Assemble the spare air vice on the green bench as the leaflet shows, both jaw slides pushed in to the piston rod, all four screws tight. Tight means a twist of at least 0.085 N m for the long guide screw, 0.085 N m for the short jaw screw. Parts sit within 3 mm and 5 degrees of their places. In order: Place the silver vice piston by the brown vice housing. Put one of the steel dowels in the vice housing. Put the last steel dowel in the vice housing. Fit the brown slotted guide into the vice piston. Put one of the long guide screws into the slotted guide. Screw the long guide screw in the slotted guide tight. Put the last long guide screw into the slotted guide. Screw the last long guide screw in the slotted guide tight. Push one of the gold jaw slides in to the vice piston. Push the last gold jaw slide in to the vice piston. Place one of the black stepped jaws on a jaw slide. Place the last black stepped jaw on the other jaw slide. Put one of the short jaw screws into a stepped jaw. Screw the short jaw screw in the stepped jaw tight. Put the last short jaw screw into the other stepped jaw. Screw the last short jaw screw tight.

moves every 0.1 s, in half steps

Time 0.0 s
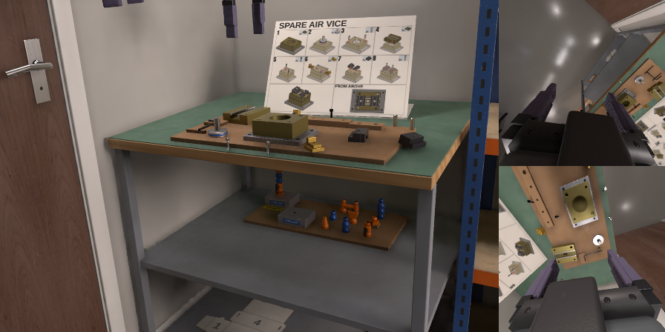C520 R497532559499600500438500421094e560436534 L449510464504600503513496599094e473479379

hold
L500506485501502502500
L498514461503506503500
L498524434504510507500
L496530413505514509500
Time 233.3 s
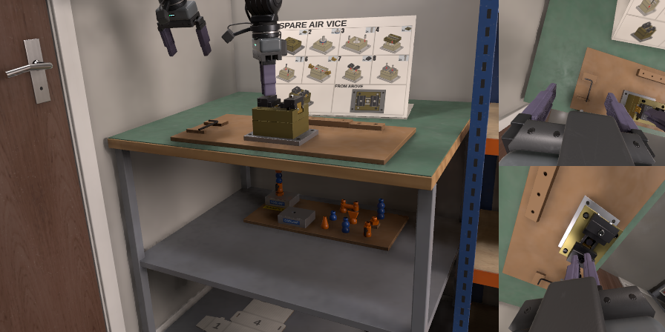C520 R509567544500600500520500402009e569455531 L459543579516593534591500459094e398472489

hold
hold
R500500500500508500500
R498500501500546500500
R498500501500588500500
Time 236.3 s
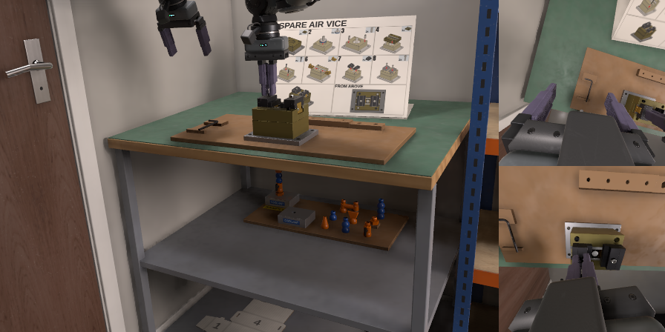C520 R509567545500600500592500461008e547492467 L459543579516593534591500459094e398472489

R497502499500610500500
R497502499500608500500
R497502499500608500500
R497502499500608500500
R497502499500608500500e486500496
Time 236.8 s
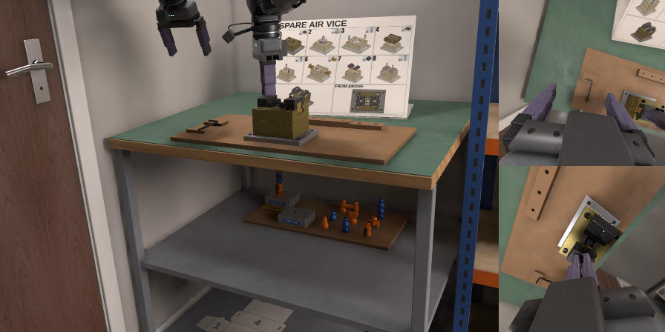C520 R509567545500600500523500403008e542492463 L459543579516593534591500459094e398472490

R497502499500608500500
R497502499500602500500
R497502499501564497500
hold
hold
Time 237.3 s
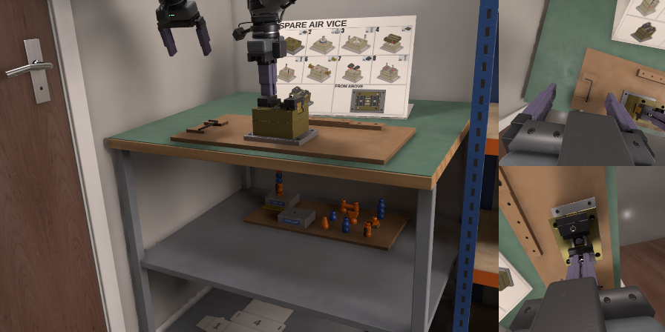C520 R509567545501600500446500416008e539492463 L459543580516593534591500459094e398472490

hold
R499500498500500500500
hold
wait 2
R500500500500498500510
R500500500500498500508
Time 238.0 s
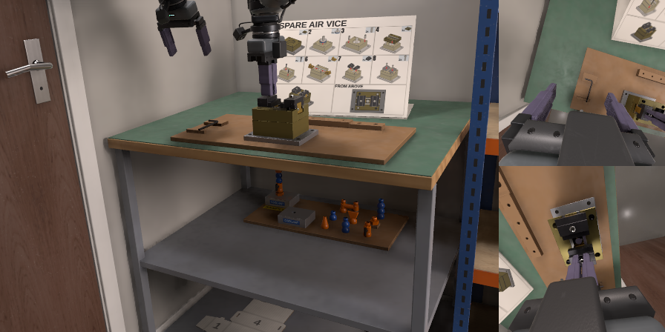C520 R509567545500600500445501417008e539492462 L459543580516593534591500459094e398472489

hold
hold
hold
hold
R498498504500480500500
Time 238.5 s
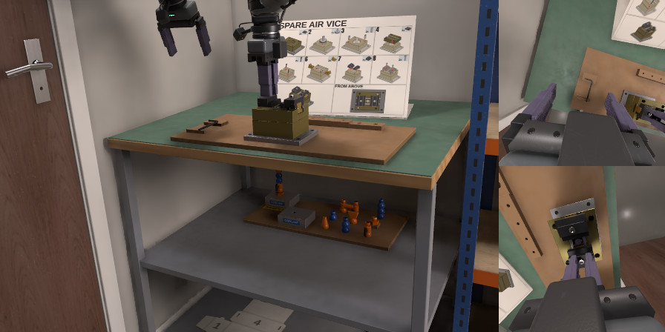C520 R509567544500600500445500416016e539492462 L459543579516593534591500459094e398472489

R497500502500438500500
R498500501500404500500
R500500500498392501500
R500500500498392501500
R500500500501392502500
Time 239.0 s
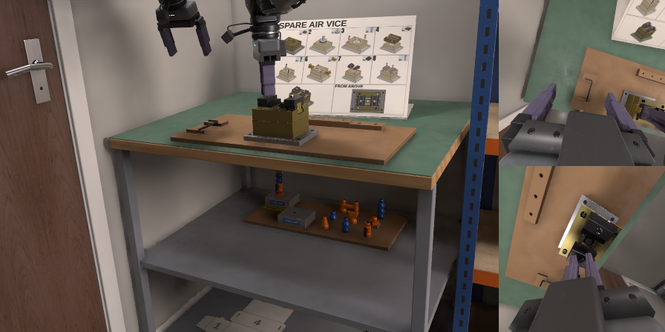C520 R508567544501600500525500403016e543492464 L459543579516593534591500459094e398472489

R500500500501392502500
R502500499498392501500
R501500502498392501500
R499500503498392501500e519498528
R500500500500392500500
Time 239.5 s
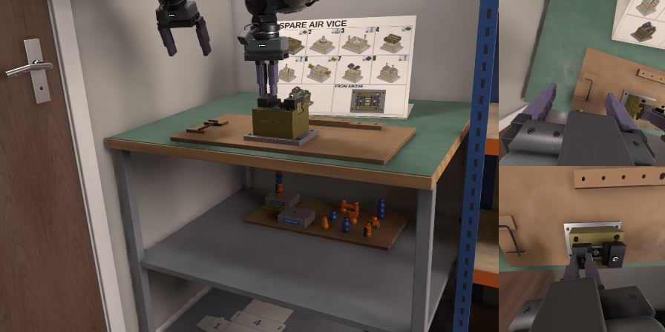C520 R508567545500600500593500463016e548492468 L459543579516593534591500459094e398472489

R500500500500392500500
R499500498498392501500
R498500501498394501500
R498500501498394501500
R500500500498392501500e531486556
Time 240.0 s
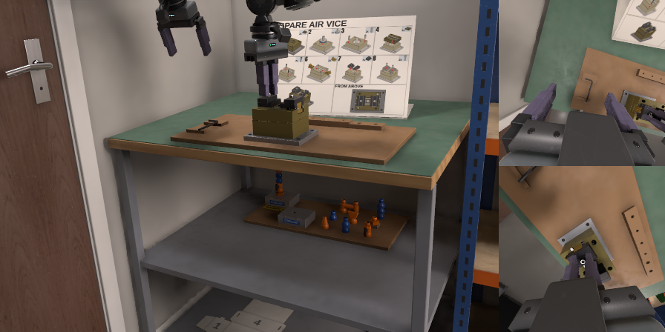C520 R508567545500600500573500569016e555490478 L459543579516593534591500459094e398472490

R500500500498392501500
R503500501500392500500
R500500500500392500500
R500500500498394501500
R501500502498394501500
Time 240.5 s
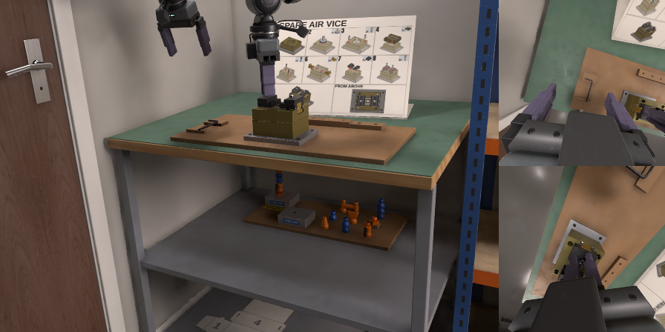C520 R508567545500600500478500598016e564484494 L459543579516593534591500459094e398472490

R500500500500392500500
R500500500500392500500
R500500500498392501500
R500500500498392501500
R500500500500392500500
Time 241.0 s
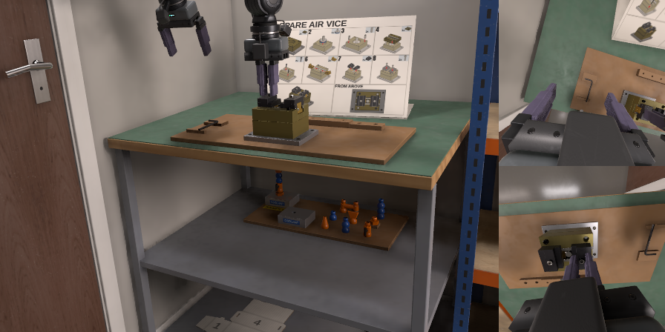C520 R509567544501600500405501531016e570475508 L459543579516593534591500459094e398472490

R498500501500392500500
R500498500498392501500
R500498500498392501500
R500500500500392500500
R500500500500392500500
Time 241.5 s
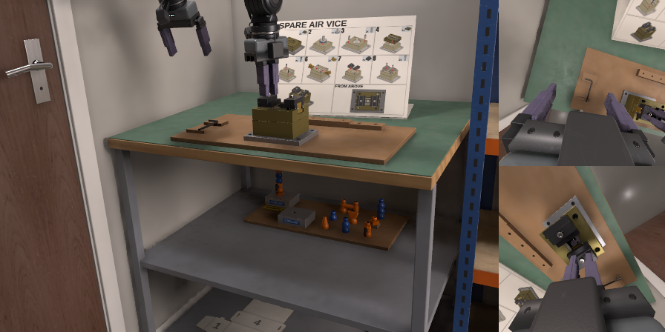C520 R508567544501600500425501434016e571465520 L459543579516593534591500459094e398472490

R499500503498392501500
R501500502498390501500
R500498500500392500500
R500498500500408500500e491470528
R500500500498450501500
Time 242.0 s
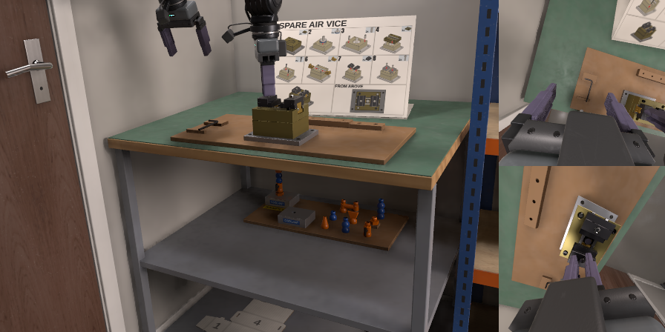C520 R509567545501600500514500401016e568455531 L459543579516593534591500459094e398472490

hold
R500500500
hold
R500500500500500500484
hold
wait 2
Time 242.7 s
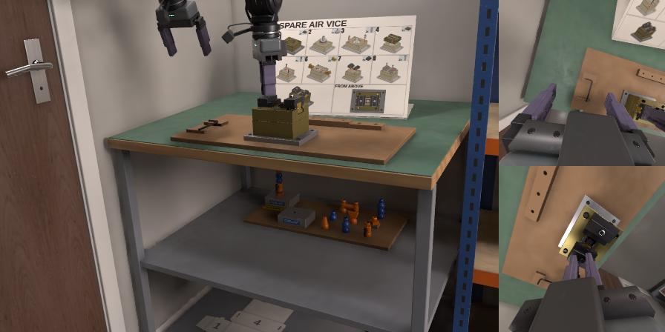C520 R508567544500600500520500402013e568455531 L459543579516593534591500459094e398472489

hold
hold
R500500500500518500500
R500500500500560500500
R500500500500596500500
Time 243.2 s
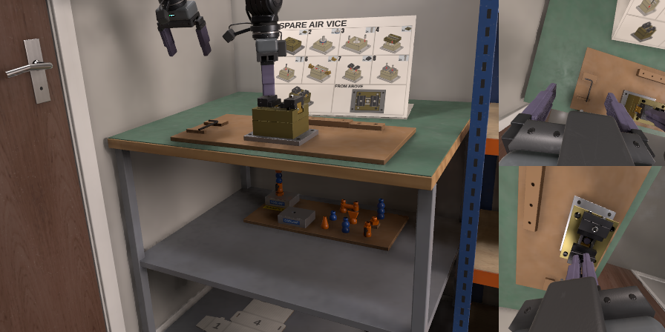C520 R509567545500600500490500401008e569457529 L459543579516593534591500459094e398472489

R500500500502608499500
R500500500502608499500
R498500501500608500500
R498500501500608500500
R499502498500608500500
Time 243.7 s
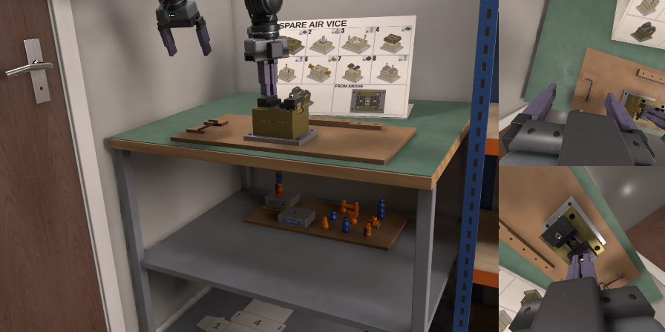C520 R509567545501600500414500449008e571467518 L459543579516593534591500459094e398472489

R499502498500610500500
R499500498500608500500
R499500498500608500500
R499502498500608500500
R497502499500608500500
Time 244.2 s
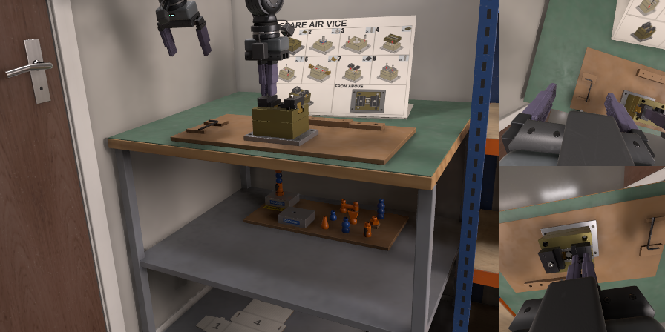C520 R509567545500600500418500557008e570477506 L459543579516593534591500459094e398472489

R497502499500608500500
R496502498500610500500e475534445
R497500499500610500500
R497500499500608500500
R497502499500608500500
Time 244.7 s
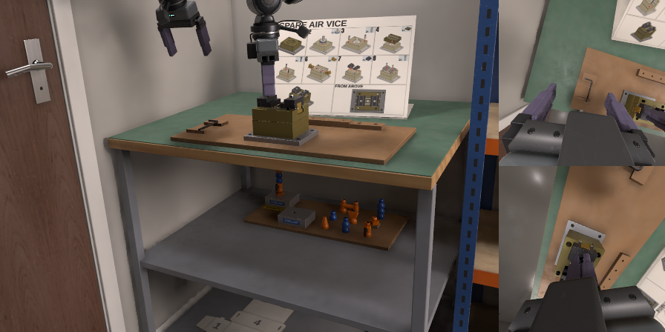C520 R509567545500600500507500600008e563485492 L459543579516593534591500459094e398472489

R497502499500608500500
R497502499500608500500
R497502499500608500500
R497502499500608500500
R497502499500610500500
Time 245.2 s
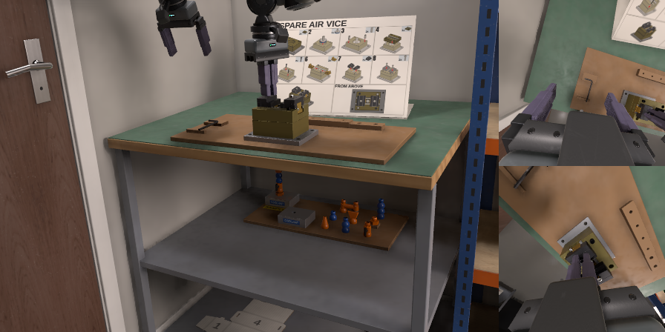C520 R509567545500600500589500545008e553490477 L459543579516593534591500459094e398472489

R497502499500610500500
R498502501500608500500
R498502501500608500500
R498502501502608499500
R500502500502608499500
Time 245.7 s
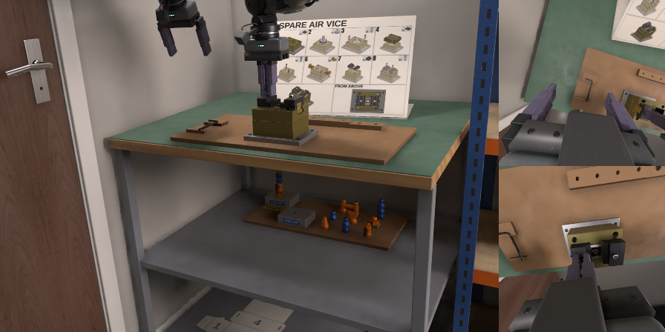C520 R509567545500600500584500446008e547492467 L459543579516593534591500459094e398472489

R500502500500608500500
R500502500500608500500
R500502500500608500500
R500502500500608500500
R500502500501610497500
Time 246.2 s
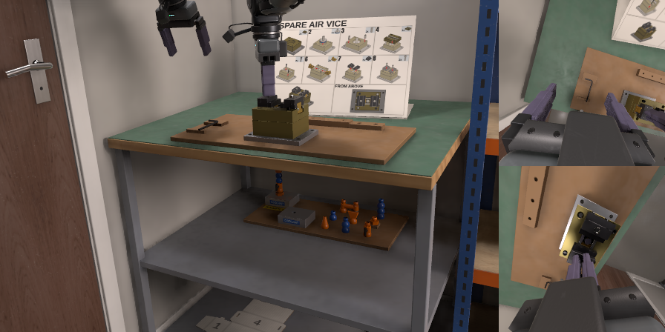C520 R509567545500600500496500400008e541492463 L459543579515593534591500459094e398472490

R499502498501610497500e487500501
R499502498500592500500
R499502498500548500500
hold
R499502498500500500500
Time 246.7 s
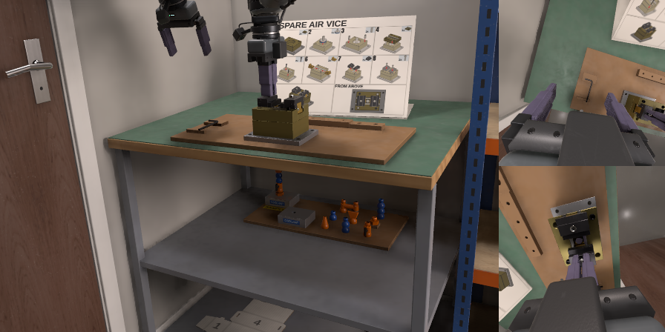C520 R509567545500600500446500416008e538492463 L459543580516593534591500459094e398472490

hold
R499500498500500500500
hold
hold
hold
R499500498500500500500
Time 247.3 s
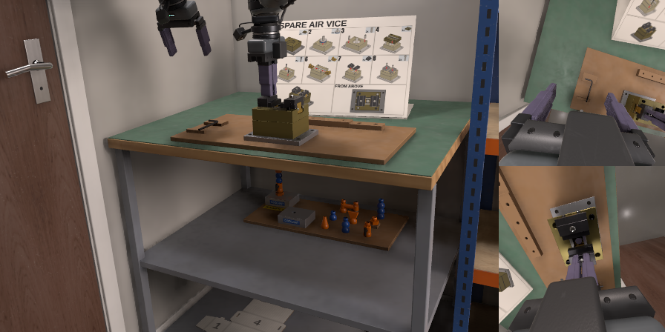C520 R509567545500600500445500417008e538492462 L459543580516593534591500459094e398472489

hold
hold
hold
R500500500500498500510
R500500500500498500508
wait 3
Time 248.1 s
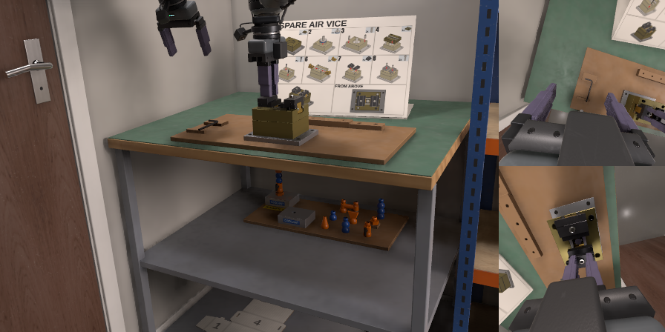C520 R509567544500600500444500417016e538492462 L459543579516593534591500459094e398472489

hold
R499498503500492500500
R498500501499456498500
R498500501500414500500
R499500503500394500500
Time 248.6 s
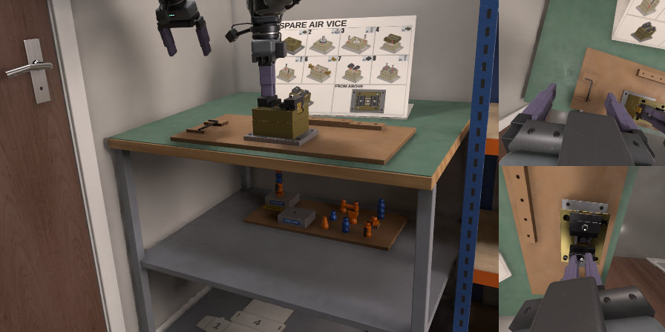C520 R509567545500600500485500401016e540492463 L459543579516593534591500459094e398472489

R500500500500390500500
R500500500500390500500
R500500500499392503500
R500500500498394501500
R499502498498394501500
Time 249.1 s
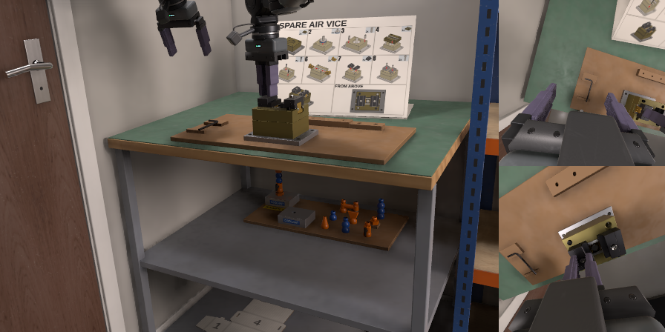C520 R508567544501600500578500437016e546492465 L459543579516593534591500459094e398472489

R500500500498392501500e519498524
R501500502500392500500
R501500502500392500500
R497500499498392501500
R497500499498392501500
